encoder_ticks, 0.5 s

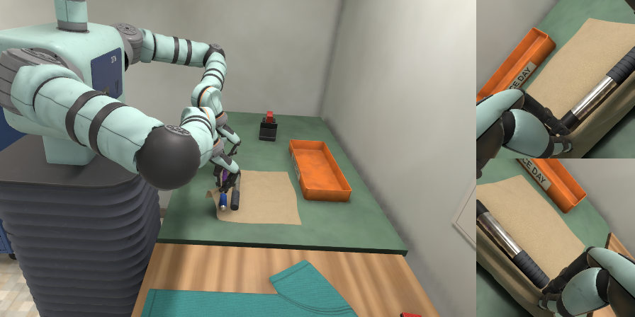R joints 76 47 -84 125 76 -99 129, 398 -83 892, -17 0 -98, 98 0 -17, 0, tips 14 30 105, 16 41 105, 6 37 105. L joints 77 47 -84 124 75 -99 129, 400 81 892, -17 0 -99, -99 0 17, 0, tips 12 -30 105, 18 -40 105, 2 -38 105. Torso joints 268. Base. Camera 416 -750 1357, 2 87 -49, 100 1 6
2909,2587,1096,3466,2908,920,3515,0,14,30,105,16,41,105,6,37,105,2919,2583,1087,3460,2905,927,3517,0,12,-30,105,18,-40,105,2,-38,105,268,0,0,2048

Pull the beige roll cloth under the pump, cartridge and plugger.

2896,2549,1127,3265,2946,1031,3309,0,15,53,96,16,28,99,4,31,101,2901,2549,1119,3266,2941,1044,3312,0,15,-55,95,16,-25,97,4,-30,101,268,0,0,2048
